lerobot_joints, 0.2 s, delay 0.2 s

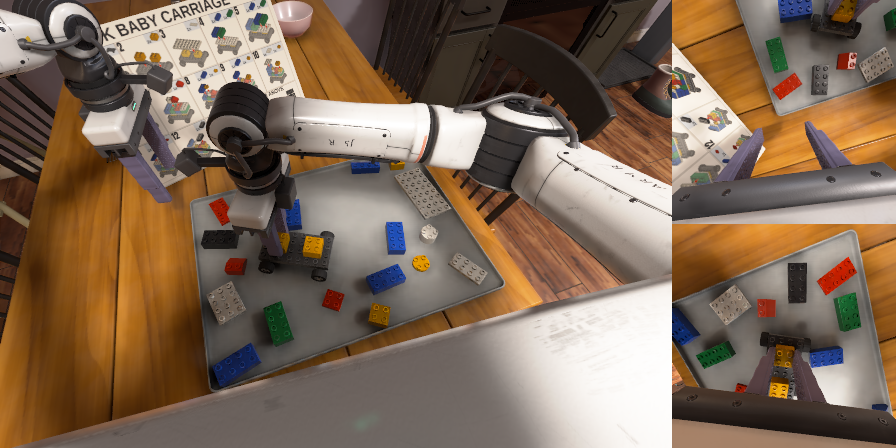R joints 69 9 -80 87 -111 95 9, 431 17 814, 0 0 -100, 92 -40 0, 30. L joints 95 26 -107 65 -79 78 -58, 583 196 861, 0 0 -100, -100 9 0, 74. Torso joints 336. Base. Head -14 57. Camera 138 -17 1291, 53 -13 -84, -24 -97 0
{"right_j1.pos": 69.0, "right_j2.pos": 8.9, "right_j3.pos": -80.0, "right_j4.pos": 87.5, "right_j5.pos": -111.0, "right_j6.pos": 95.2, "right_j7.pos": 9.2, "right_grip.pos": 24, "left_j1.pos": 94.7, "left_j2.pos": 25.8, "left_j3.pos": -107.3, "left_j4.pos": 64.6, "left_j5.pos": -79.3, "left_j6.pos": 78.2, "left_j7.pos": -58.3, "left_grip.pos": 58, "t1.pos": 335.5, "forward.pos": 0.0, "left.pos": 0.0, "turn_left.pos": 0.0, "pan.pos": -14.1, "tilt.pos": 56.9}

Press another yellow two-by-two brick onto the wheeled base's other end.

{"right_j1.pos": 68.9, "right_j2.pos": 9.0, "right_j3.pos": -80.1, "right_j4.pos": 87.6, "right_j5.pos": -111.0, "right_j6.pos": 95.1, "right_j7.pos": 9.1, "right_grip.pos": 35, "left_j1.pos": 94.7, "left_j2.pos": 25.7, "left_j3.pos": -107.3, "left_j4.pos": 64.6, "left_j5.pos": -79.3, "left_j6.pos": 78.2, "left_j7.pos": -58.3, "left_grip.pos": 58, "t1.pos": 335.6, "forward.pos": -0.1, "left.pos": 0.0, "turn_left.pos": 0.0, "pan.pos": -14.1, "tilt.pos": 56.9}
